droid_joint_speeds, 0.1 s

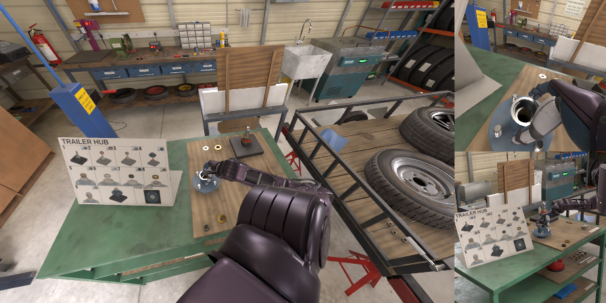R joints -27 43 12 123 18 -57 79, 385 -344 943, 36 31 -88, 66 -75 0, 73, tips 13 -2 104, 20 83 105, 5 84 105, -8 34 55, -18 33 50. Torso joints 793. Base. Head -57 47. Camera 93 -70 1514, 37 -57 -73, -84 -55 0

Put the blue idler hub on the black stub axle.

[0.03, -0.04, -0.05, -0.07, -0.04, 0.05, -0.02, 0.13, 0.000, -0.032, 0.001, 0.000, 0.000, 0.000, 0.000, 0.000, 0.000, 0.000, 0.000, 0.000, 0.000, 0.000, 0.000, 0.000, 0.000, 0.000, 0.00, 0.00, 0.00]
